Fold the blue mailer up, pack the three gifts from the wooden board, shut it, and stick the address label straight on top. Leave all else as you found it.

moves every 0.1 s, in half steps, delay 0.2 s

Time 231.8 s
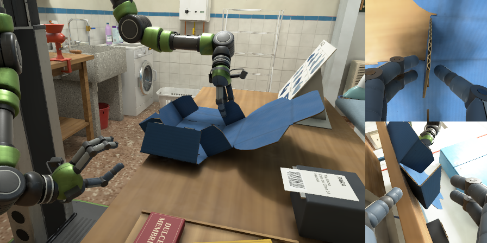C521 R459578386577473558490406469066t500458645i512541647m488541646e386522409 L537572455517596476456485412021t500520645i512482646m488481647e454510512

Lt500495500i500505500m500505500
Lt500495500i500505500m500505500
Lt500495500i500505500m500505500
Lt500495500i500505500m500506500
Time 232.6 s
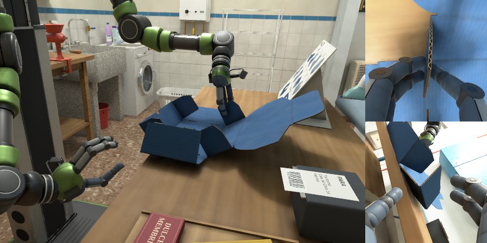C521 R459578386577473558490406469066t500458645i512541647m488541646e386522409 L537572455517596476456485412000t500509646i512492647m488492648e454510512

Lt500477486i500516491m500517490
Lt500477486i500518490m500519490
hold
hold
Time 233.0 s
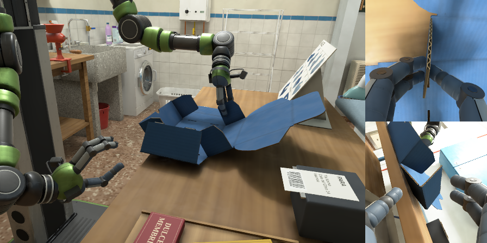C521 R459578386577473558490406469066t500458645i512541647m488541646e386522409 L537572455517596476456485412000t500507644i512493646m488493646e454510512

hold
L482498508
L465498516
L447498524500498500500
L439498527
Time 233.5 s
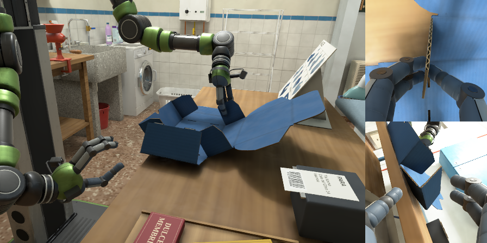C521 R459578386577473558490406469066t500458645i512541647m488541646e386522409 L536572455517596476456485412000t500507644i512493646m488493646e453511512

L437498526500498500500
L445500523
L461500516
L476500512
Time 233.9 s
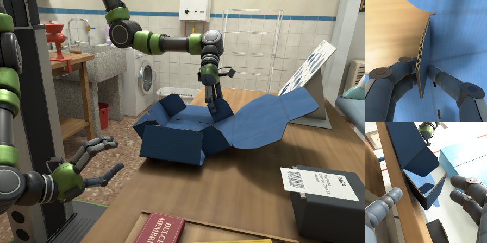C521 R459578386577473558490406469066t500458645i512541647m488541646e386522409 L527571459517596476457485411000t500507644i512492646m488493646e443516516

Lt500479488i500520490
hold
hold
L484500491506478485500
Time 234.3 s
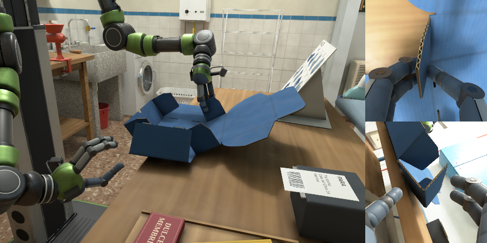C521 R459578386577473558490406469066t500458645i512541647m488541646e386522409 L521572461517596476457485411000t500507644i512492646m488493646e437518518

L475502481512460470500
L469504476518454462500
L473502481520462463500
L479504483521470465500
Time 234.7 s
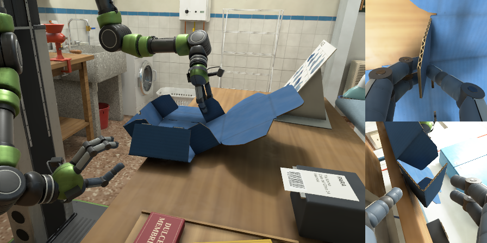C521 R459578386577473558490406469066t500458645i512541647m488541646e386522409 L520572460526595482466491406000t500507644i512492646m488493646e431520519

L483506484520472467500
L482510486517472468500
L480514490512472470500
L483512493506480479500
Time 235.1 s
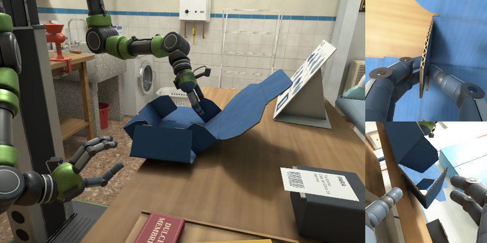C521 R459578386577473558490406469066t500458645i512541647m488541646e386522409 L517572457548588501486509401000t500507644i512493646m488493646e419522520

hold
Lt500480489m500520489
hold
hold
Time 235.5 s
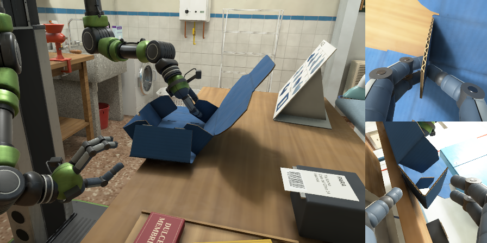C521 R459578386577473558490406469066t500458645i512541647m488541646e386522409 L514574456559580513501515401000t500507644i512493646m488493646e415523522

L496506500494500504500
L494510500487502510500
L491514501484506513500
L490520504483510515500
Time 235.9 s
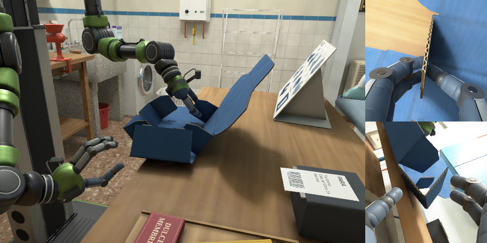C521 R459578386577473558490406469066t500458645i512541647m488541646e386522409 L514574456559580512501514401000t500507644i512493646m488493646e415523522

L488526508485512515500
L489530511487514516500
L492526510492512514500
hold
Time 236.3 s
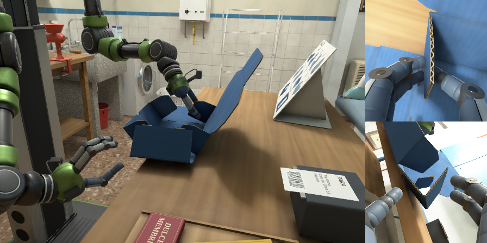C521 R459578386577473558490406469066t500458645i512541647m488541646e386522409 L513575455554584502496505400000t500507644i512493645m488493646e414523523

hold
hold
hold
L497516503501498503500
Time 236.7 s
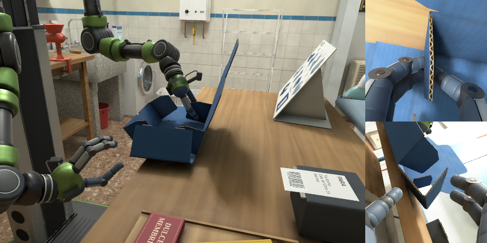C521 R459578386577473558490406469066t500458645i512541647m488541646e386522409 L512576456550586496491501400000t500507644i512493645m488493646e414523524

L491516505499494502500
L489516506500492500500
L487516505499492502500
hold
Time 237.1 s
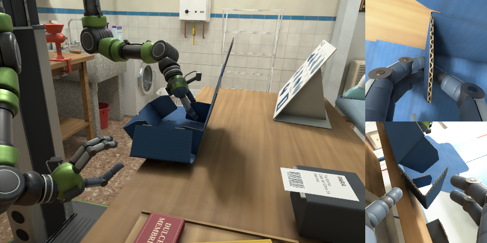C521 R459578386577473558490406469066t500458645i512541647m488541646e386522409 L512577457551586497494501400000t500507644i512493645m488493646e414523524

hold
hold
R491486505480490507500 L494508504501506503500
R486472507458480513500 L494508504501512503500
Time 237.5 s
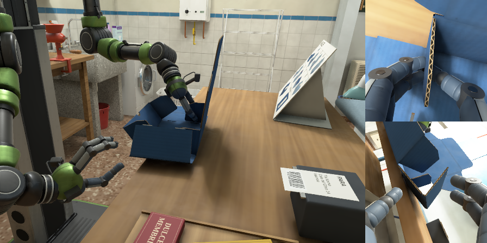C521 R459578386577473558490406469066t500458645i512541647m488541646e386522409 L511578457551586499497500400000t500507644i512493645m488493646e412523525

R483462510441472517500 L494508504501516503500
R482460512439470518500 L494508504500516504500
R482460512439470518500 L494510504498512504500
R485460515439470518500 L495512502
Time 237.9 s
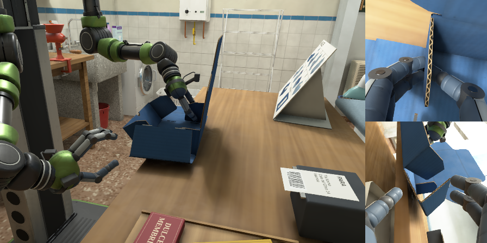C521 R457574388570495571500400493066t500458645i512541647m488541646e383523416 L511577457552586496490501400000t500507644i512493645m488493646e412523525

R491456533439470518500 L495514502
R495452554440470519500 L496516500i500518491m500521488
R500452569440470519500
R503454577444470516500
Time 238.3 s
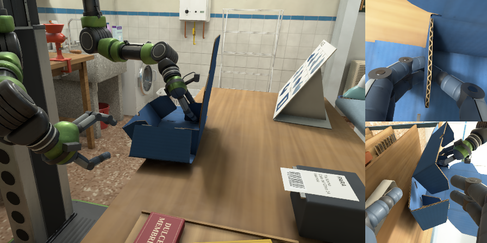C521 R454568392555532578510406531066t500458645i512541647m488541646e379523424 L511578457551586493487500401000t500507644i512493645m488493646e412523525

R512468593461480510500
R519486612481490505500
R525500625
R526504627501500498500
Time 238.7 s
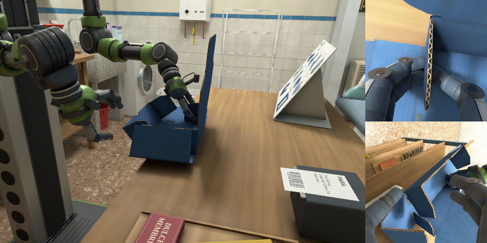C521 R455561406539559571512421560066t500458645i512541647m488541646e369522430 L510578457551586493487500401000t500507644i512493645m488493646e412523525

R526508616510508491500
R524512605515518485500
R523514596521524480500
R525512586521526480500
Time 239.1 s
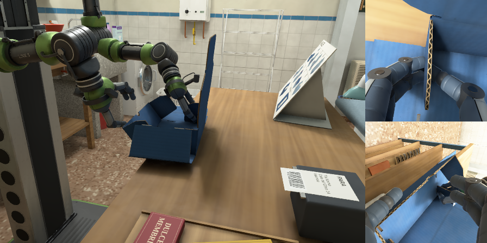C521 R460562428541558570511420560066t500458645i512541647m488541646e360520429 L510578457551586493487500401000t500507644i512493645m488493646e412523525

R531498556515518485500
R538486524
R539480501
R533484494
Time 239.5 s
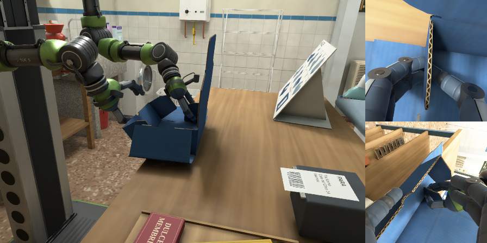C521 R465563441555547569509414551066t500458645i512541647m488541646e351518425 L510578457551586493487500401000t500507644i512493645m488493646e412523525

R521492496
hold
hold
hold
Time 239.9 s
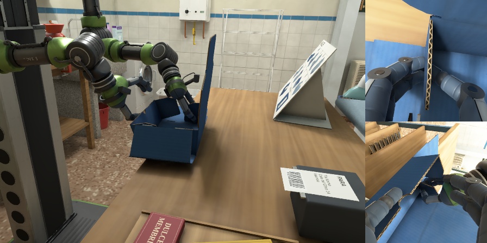C521 R470560441556546569509414550066t500458645i512541647m488541646e356520424 L510578457551586493487500401000t500507644i512493645m488493646e412523525

R507498499
R514498497
R519496497
R519498497
R516498498
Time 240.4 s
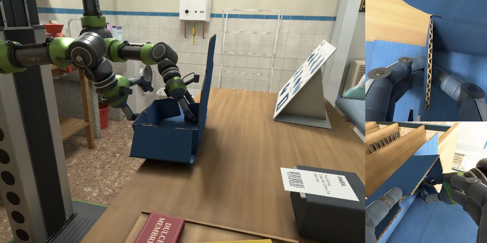C521 R472560440556546569510414550066t500458645i512541647m488541646e357520424 L510578457551586493487500401000t500507644i512493645m488493646e412523525

R512500498
hold
R504500500t500501501 Lt500480490i500518493m500522488
hold
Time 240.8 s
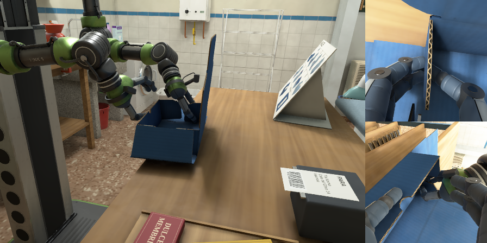C521 R474560440556546569510414550066t500458645i512541647m488541646e359521424 L510578457551586493487500401000t500507644i512493645m488493646e412523525

hold
Rt500501500
L497512501502502501500
L495512502500502496500
L495512502500500489500
